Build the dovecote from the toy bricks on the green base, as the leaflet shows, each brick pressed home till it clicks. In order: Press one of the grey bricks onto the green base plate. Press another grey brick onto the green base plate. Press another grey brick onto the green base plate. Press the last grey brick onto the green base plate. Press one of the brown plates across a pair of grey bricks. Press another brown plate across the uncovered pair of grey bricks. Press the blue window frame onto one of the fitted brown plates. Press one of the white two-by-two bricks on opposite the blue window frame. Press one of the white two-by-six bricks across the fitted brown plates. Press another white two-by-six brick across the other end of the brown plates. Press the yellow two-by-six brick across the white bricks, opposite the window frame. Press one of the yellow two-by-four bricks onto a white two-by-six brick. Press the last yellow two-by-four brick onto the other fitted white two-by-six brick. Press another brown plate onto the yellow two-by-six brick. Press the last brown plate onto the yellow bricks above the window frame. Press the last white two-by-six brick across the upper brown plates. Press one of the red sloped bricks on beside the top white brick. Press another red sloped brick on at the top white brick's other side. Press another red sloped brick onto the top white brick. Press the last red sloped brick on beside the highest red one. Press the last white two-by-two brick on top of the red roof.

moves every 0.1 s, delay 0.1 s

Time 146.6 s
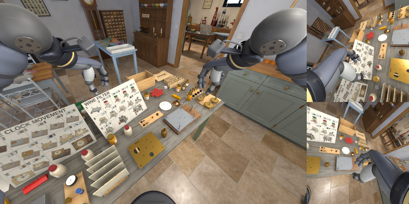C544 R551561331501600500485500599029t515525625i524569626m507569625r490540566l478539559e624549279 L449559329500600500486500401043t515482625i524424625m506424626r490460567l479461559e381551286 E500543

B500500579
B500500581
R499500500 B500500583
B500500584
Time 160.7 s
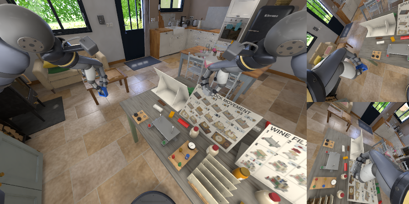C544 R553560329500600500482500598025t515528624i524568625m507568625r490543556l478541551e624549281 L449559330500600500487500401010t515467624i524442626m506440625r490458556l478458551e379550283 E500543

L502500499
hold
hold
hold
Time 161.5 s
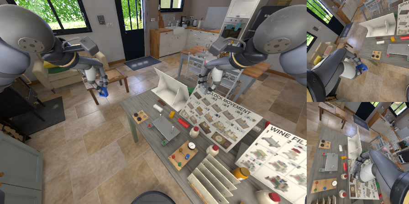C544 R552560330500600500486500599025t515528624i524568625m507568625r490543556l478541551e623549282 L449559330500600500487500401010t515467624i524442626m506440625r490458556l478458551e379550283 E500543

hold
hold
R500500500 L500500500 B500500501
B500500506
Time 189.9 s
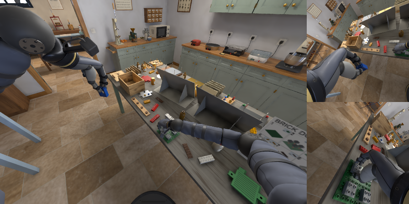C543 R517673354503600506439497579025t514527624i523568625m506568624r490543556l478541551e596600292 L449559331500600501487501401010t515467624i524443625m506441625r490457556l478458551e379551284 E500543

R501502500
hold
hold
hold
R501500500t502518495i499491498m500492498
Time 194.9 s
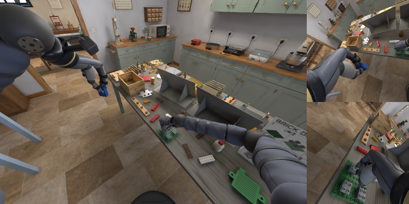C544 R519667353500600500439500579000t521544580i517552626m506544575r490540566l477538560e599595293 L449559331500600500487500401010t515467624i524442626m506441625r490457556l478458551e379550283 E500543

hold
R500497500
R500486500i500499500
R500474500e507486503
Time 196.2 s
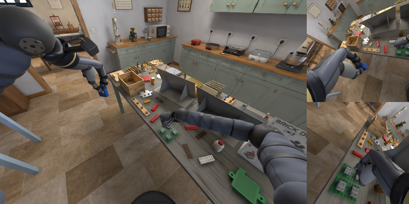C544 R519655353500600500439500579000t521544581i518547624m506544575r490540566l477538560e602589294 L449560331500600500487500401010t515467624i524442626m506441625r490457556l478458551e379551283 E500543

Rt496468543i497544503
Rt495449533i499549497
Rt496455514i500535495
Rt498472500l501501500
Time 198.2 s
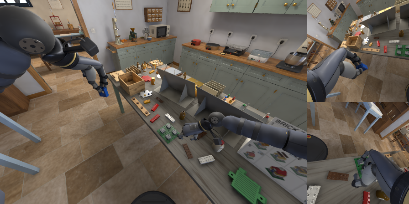C544 R553653323500600500400500505023t515520608i516573608m506544573r490540565l478539558e627577271 L449560331500600500487500401010t515467624i525442626m506441625r490457556l478458551e379551283 E500543

R509535491500483500500t500491500
R503528497500490500500i498512504l500500502e491511509
R500515500500495500500m500500501r500500501
R500505500
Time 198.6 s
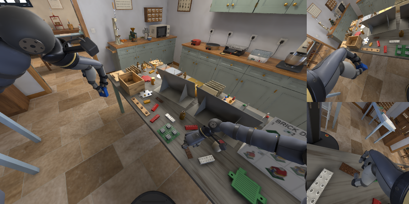C544 R558668318500600500402500479026t516518606i516575608m506544574r490540566l478539559e624583273 L449560331500600500487500401010t515467624i525442626m506441625r490457556l478458551e379551283 E500543

hold
hold
R500508500
R500516500500501499500
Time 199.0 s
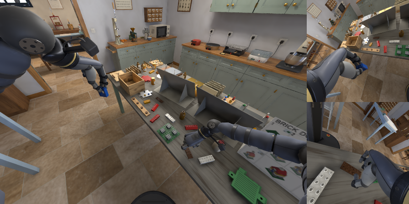C544 R558669318500600500402500478027t516518606i516576608m506544574r490540566l478539559e624583273 L449560331500600500487500401010t515467624i525442626m506441625r490457556l478458551e379551283 E500543

R500521499
R500521500
R500519500
R499515500t500504500i500496500
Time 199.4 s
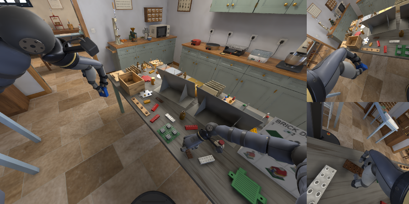C544 R558677318500600500402500479027t516518606i516576608m506544574r490540566l478539559e622587274 L449560331500600500487500401010t515467624i525442626m506441625r490457556l478458551e379551283 E500543

R500509499i501495500
R500504500t501504500i501495500
Rt501503500i501495500
Ri500495500
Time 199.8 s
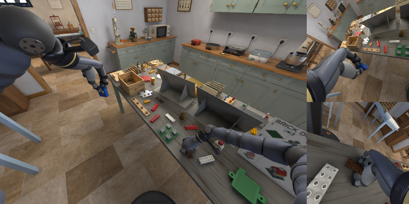C544 R558681318500600500402500479021t516521606i517572607m506544574r490540566l478539559e620590274 L449560331500600500487500401010t515467624i525442626m506441625r490457556l478458551e379551283 E500543

Ri500495500
Rt500503500i500496501
Rt500500499i500499500
Rt500504499i501496499m500500498r500500498l500500498
Rt500507498i501493497m500500497r500500497l501500497
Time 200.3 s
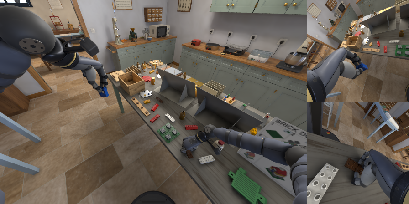C544 R558681318500600500402500479017t517523606i517567607m506544574r490540566l478539559e620590274 L449560331500600500487500401010t515467624i525442626m506441625r490457556l478458551e379551283 E500543

Rt500508498m500500497
Rt501510497i502490497m500500497r500500497l501501497
Rm500500497r500500497
R500499500500501500500t501509497m500500497l500501498
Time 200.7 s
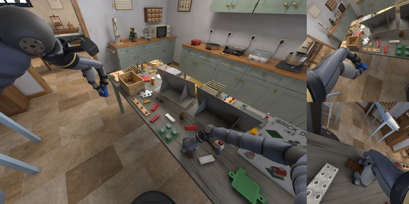C544 R558681318500600500402500479016t517525606i517567607m506544571r490540563l479539556e620590274 L449560331500600500487500401010t515467624i525442626m506441625r490457556l478458551e379551283 E500543

R500491499500504500500i501490496m500500497r500500497l500500498
R499480500500509500500
R499475502500517500500m500500497r500501497l500501498
R498475503500524501500e515481488
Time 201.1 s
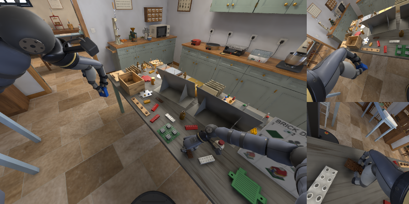C544 R558677318501600500401501486015t517525607i518567608m506544567r490540559l479540553e623587272 L449560331500600500487500401010t515467624i525442626m506441625r490457556l478458551e379551283 E500543

R497476506501527501500m500500497l500501498
R495476509501529501500m500501498r500501499
R494477511500529501500
R492479512500529501500
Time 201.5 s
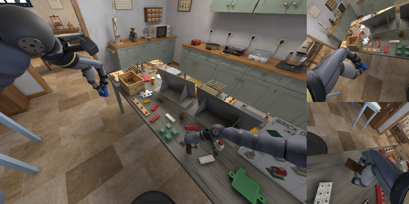C544 R556666320500600501403500524016t518525607i517567608m506544564r490541557l478541551e628579268 L449559331500600500487500401010t515467624i525442626m506441625r490457556l478458551e379550283 E500543

R491481513500529501500r499501499l500501500e502501494
R490482515500529501500e500508495
R491485517500529501500e496513499
R490486520500530501500
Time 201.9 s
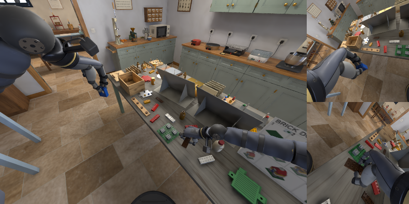C544 R552657327499600501425499566016t518525607i517567608m506545563r490542556l478542551e629580266 L449560331500600500487500401010t515467624i525442626m506441625r490457556l478458551e379550283 E500543

R489488521500530501500
R488490522501530501500
R488493521501529501500
R488495521500529500500
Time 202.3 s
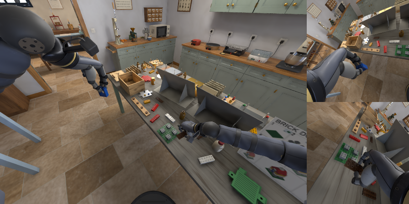C544 R547652336498600502460497592016t518525607i517567608m506545563r490542556l478542551e623589270 L449560331500600500487500401010t515467624i525442626m506441625r490457556l478458551e379550283 E500543

R488498522500529500500
R487500522500529501500e470522524
R487504522500530501500e467520525
R487507522500529501500 Lt503480493i497512496
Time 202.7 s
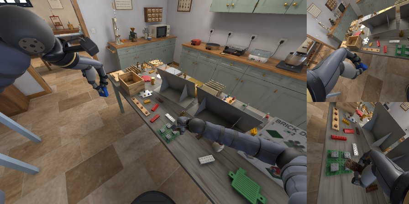C544 R542651345497600503502497600016t518525607i517567608m506545563r490542556l478542551e611598279 L449559331500600500487500401010t515467624i525442626m506441625r490457556l478458551e379550283 E500543

R488511520499529501500
R490514517499529500500
R491518514500529500500
R493521512500529501500
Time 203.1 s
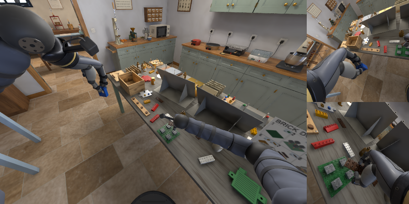C544 R538655353497600503539498592016t518525607i517567608m506545563r490542556l478542551e599605285 L449559331500600500487500401010t515467624i524442626m506441625r490457556l478458551e379550283 E500543

R495523508500527501500e465514508
R497522505500525501500
R499521502500519501500
R499519500500512500500
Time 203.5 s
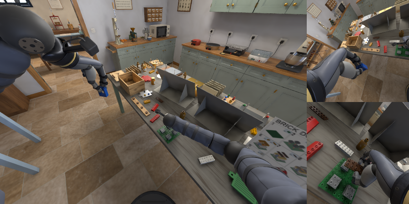C544 R536666357496600505575500567016t518525607i517567608m506545563r490542556l478542551e582613288 L449560331500600500487500401010t515467624i524442626m506441625r490457556l478458551e379550283 E500543

R500512499
R500504500500501500500
hold
hold
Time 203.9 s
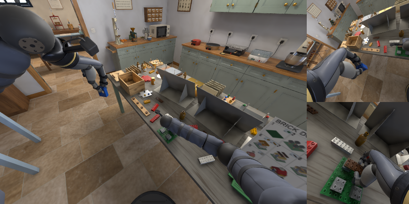C544 R536670357497600505579500561016t518525607i517567608m506545563r490542556l478542551e579614288 L449560331500600500487500401010t515467624i524442626m506441625r490457556l478458551e379550283 E500543

R501504500501499501500
R501508500501499502500
R501508499501499502500
R500506499
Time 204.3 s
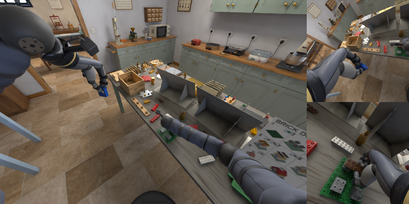C544 R536672357495600506579501562016t518525607i517567608m506545563r490542556l478542551e580615287 L449560331500600500487500401010t515467624i524442626m506441625r490457556l478458551e379550283 E500543

hold
R500502500
hold
hold
R500505500
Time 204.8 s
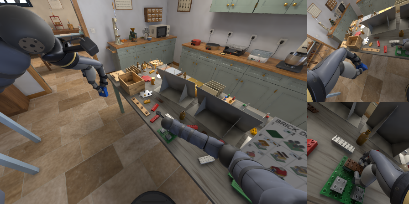C544 R536673357494600506578501562016t518525607i517567608m506545563r490542556l478542551e580615287 L449560331500600500487501401010t515467624i524442626m506441625r490457556l478458551e379551283 E500543

R500508500
hold
hold
hold
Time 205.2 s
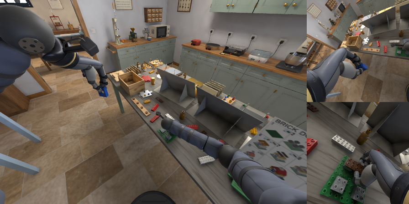C543 R536674357494600506578501562015t518525606i517566607m506545563r490542556l478542551e580615287 L449560331500600501487501401010t515467624i524442626m506441625r490457556l478458551e379551283 E500543

R500501500
R500500500
R500500500
hold
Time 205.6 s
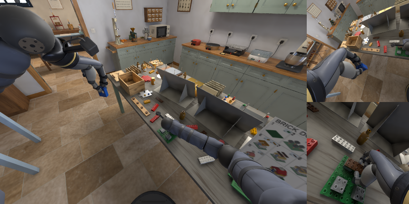C544 R536674357494600506578501562015t518526606i517566607m506545563r490542556l478542551e580615286 L449560331500600500487500401010t515467624i524442626m506441625r490457556l478458551e379550283 E500543

hold
R500499500t499506498i501493498r500501500
R500498500t500502499i501497499r500501500
R501499500500501500500t500499500i500501500r500499500
R501499500t500497500i500502500r500499500
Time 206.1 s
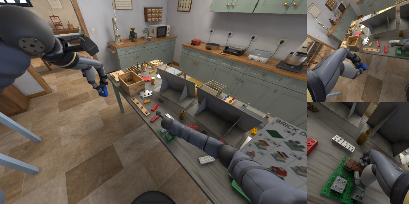C544 R536674357494600506579501562015t518526607i517567608m506545563r490543556l478542551e580615286 L449560331500600500487500401010t515467624i524442626m506441625r490457556l478458551e379550283 E500543

R500498500t499496500i499502500
R500496500t499495500i499503499
R500494500t499496500i499505500m500499505r500499502l501498502
R500494500t500505500i500495500m500499511r500498510l501497509
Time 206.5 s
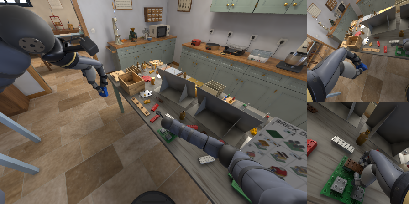C544 R536672357494600506579501561023t517520607i517572607m506544564r490542557l478542552e580615286 L449560331500600500487500401010t515467624i524442626m506441625r490457556l478458551e379550283 E500543

R501495500497500497500t500505500i500496501
R502497499494500494500i501495500e493493510
R501498499495500496500t501503500i501495500l500500501
Ri501495500
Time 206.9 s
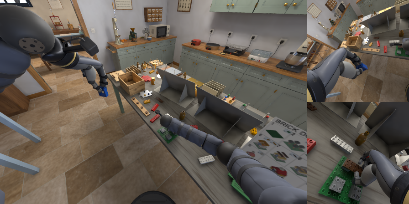C544 R536671357499600501579500561016t517525607i517567608m506544574r490540566l479539560e579614288 L449560331500600500487500401010t515467624i524442626m506441625r490457556l478458551e379550283 E500543

R500500500499500500500t500502500i500495500
Rt500503500i500495500
Rt500504500i500495500
Rt500504500i501495500
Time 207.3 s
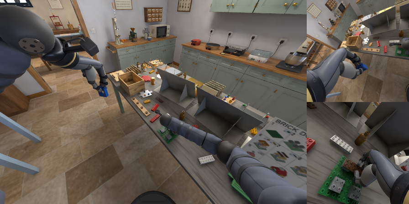C544 R537671357500600500579500561009t517528607i518561608m506544574r490540566l479539560e578613289 L449560331500600500487500401010t515467624i524442626m506441625r490457556l478458551e379551283 E500543

R500503500t500504500i501495500
R500506500t500504500i501495500
R500508499t500504499i500495500
R500511498t500504500i500496501 Lt502480493i497513495m500508497
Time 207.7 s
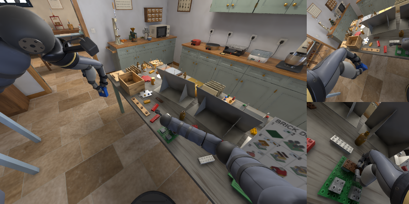C544 R537671357500600500579500561000t517534607i519554607m506544574r490540566l479539560e578613290 L449560331500600501487501401010t515467624i524442626m506441625r490457556l478458551e379551283 E500543

R500513498t500503500
R500515498t500503501i500499501
R500517498t500503501
R499519498
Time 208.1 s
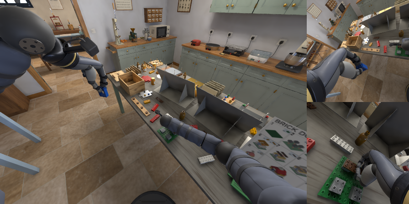C543 R537673358500600501579499561000t518538605i520551605m506544574r490540566l479539560e578614290 L449560331500600501487501401010t515467624i524442626m507440626r490457556l478458551e379551284 E500543

Rt500503502
R500517498t500502502
R500513498t500502502
R500509498t500502502
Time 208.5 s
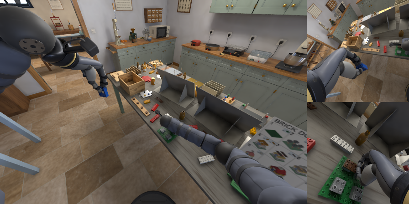C543 R537672358499600502579499561000t517539605i520551605m506544574r490540566l479539560e578614290 L449560331500600501487501401010t515467624i524442626m507440626r490457556l478458551e379551284 E500543

R500505498t500503501i499503503
R501502498t500503501
R501502499t501502498i500499500r500500499
R501502499t502509494i502491496m500500497r500500498l500500498
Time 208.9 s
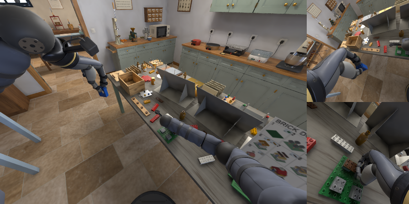C544 R537672357500600500579500561000t517541606i519553606m506544574r490540566l479539560e578614289 L449560331500600500487500401010t515467624i524442626m507440626r490457556l478458551e379550283 E500543

Rt503515489i503485491r500500497l501500497
Rt503517489i504485490m500500497r500500497
Rm500500497r500500497l501501497
R500499499i504485490m500500497r500500497
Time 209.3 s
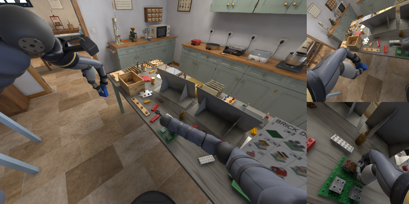C544 R537672357500600500579500561000t518542605i519551606m506544570r490540563l479539556e578614289 L449560331500600500487500401010t515467624i524442626m507440626r490457556l478458551e379550283 E500543

R500494499500499500500i503485490l500500498
R502482500500495500500t501508494i501494494m500499500r500501500l501500500
R504471499500489500500t499493501i499511500m500499503r500500502l501499502
R513463497500482500500t498480502i498520501m500500505l500499504e536482500
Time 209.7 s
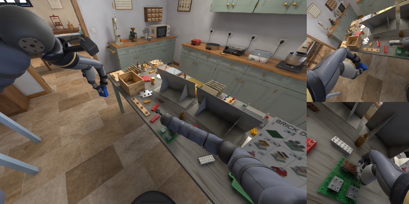C544 R537667357500600500576500565000t518542605i519552606m506543569r490540561l479540555e580613289 L449560331500600500487500401010t515467624i524442626m507440626r490457556l478458551e379550283 E500543

R523460495500475500500t498476502i497523502m500500505r500500502
R535464493500472500500i498516501m500500502r500500502l500500503
R543472491500471500500t500492499m500500501r500500502
R549481490500470500500r500500502
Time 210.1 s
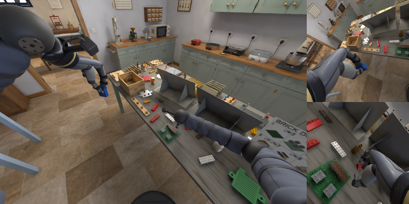C544 R551650354500600500542500591026t516518607i516576608m506543574r490540565l479539559e606601283 L449560331500600500487500401010t515467624i524442626m507440626r490457556l478458551e379550283 E500543

R551489489499470500500i499500500
R552497488499471500500i500499500e549462460
R551505489500471501500
R550515489500471501500
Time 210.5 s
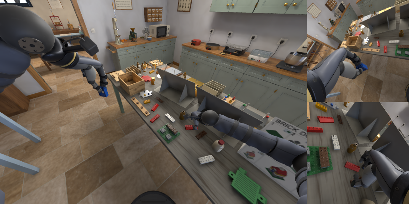C544 R572648349501600500500500600027t516517606i516576608m506543574r490540566l479539560e627586266 L449560331500600500487500401010t515467624i524442626m507440626r490457556l478458551e379550283 E500543

R546524490500471501500t500501500
R537533493500473501500
R526537496500475501500
R515535498501481500500e497501507
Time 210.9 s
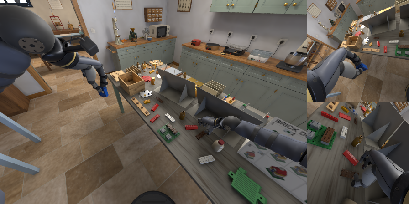C544 R587659346500600499464501593026t516518606i516576608m506543574r490540566l479539560e632580259 L449559331500600500487501401010t515467624i524442626m507440626r490457556l478458551e379550283 E500543

R507530500501488500500
R502518500501494500500
R500507499 Lt504480493m499509496
hold
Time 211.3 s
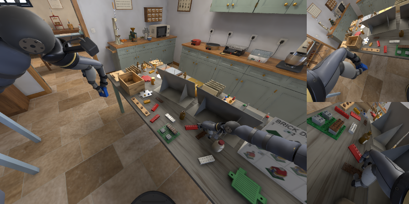C544 R590669345500600501450499587026t516518606i516576608m506543574r490540566l479539560e630582261 L449560331500600500487500401010t515467624i524442626m507440626r490457556l478458551e379551283 E500543

hold
R501507502499498499500
R502515505499497499500
R502521504499498500500
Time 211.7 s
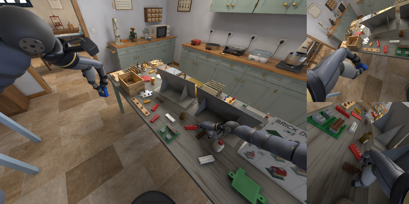C544 R590672347501600500448500585026t516518606i516576608m506543574r490540566l479539560e629584263 L449560331500600500487500401010t515467624i524442626m506441625r490457556l478458551e379551283 E500543

R501521502
R500518500
R500515499t500504500i500496500
R500509500t501505500i501495500
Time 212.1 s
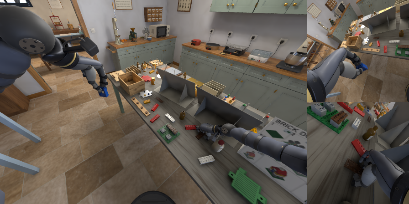C544 R590679347500600499448501585026t516518606i516576608m506543574r490540566l479539560e627588265 L449560331500600500487500401010t515467624i524442626m506441625r490457556l478458551e379551283 E500543

R500504500i501495500
Ri501495500
Ri500495500
Ri500495501
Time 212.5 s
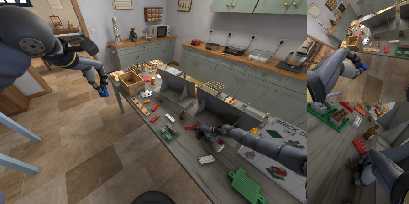C544 R590681347500600500448500585018t517523606i517569607m506543574r490540566l479539560e626589265 L449560331500600500487500401010t515467624i524442626m506441625r490457556l478458551e379551283 E500543

Rt500502500i500500501
Rt500502499i500498499m500500499l500500499
Rt500506498i501495498m500500497r500500498l500500498 Lt502480493i498512495
Rt500508497i501492496r500500497l501500497
Ri501492497m500500497r500500497
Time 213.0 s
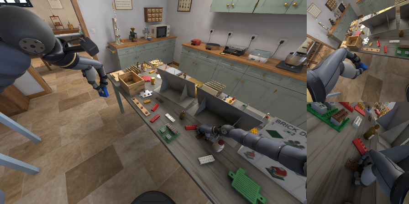C544 R590681347500600500448501585016t517525606i517567607m506543572r490540565l479539558e626589265 L449560331500600500487500401010t515467624i524442626m506441625r490457556l478458551e379551283 E500543

Rt501509498i502490497m500500497r500500497l501501497
Rm500500497r500500497
R500499500500501500500m500500497r500500497l500500498
R499488500500504500500t500509497m500500497r500500497l500500498
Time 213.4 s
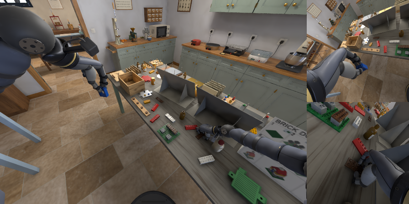C544 R590681347500600500448501585015t517525607i518567608m507543569r490540561l479540555e626589265 L449560331500600500487500401010t515467624i524442626m506441625r490457556l478458551e379551283 E500543

R497474500500507500500
R491467500500511500500m500500497r500501498l500501498
R485467499500515501500e506498487
R478468500501519501500e502509487
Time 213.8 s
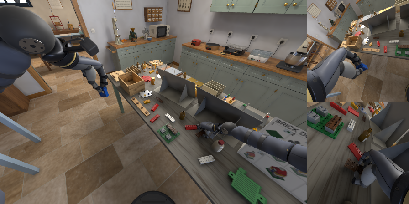C544 R587669347500600500462500592015t517525607i518567608m507543565r490540558l479540553e629585261 L449560331500600500487500401010t515467624i524442626m506441625r490457556l478458551e379551283 E500543

R470468501501523500500m500501498r499501499l500501499
R459469502501526500500
R452473502501527501500
R448479501500527501500t501509496m500501500r500501499l500501499
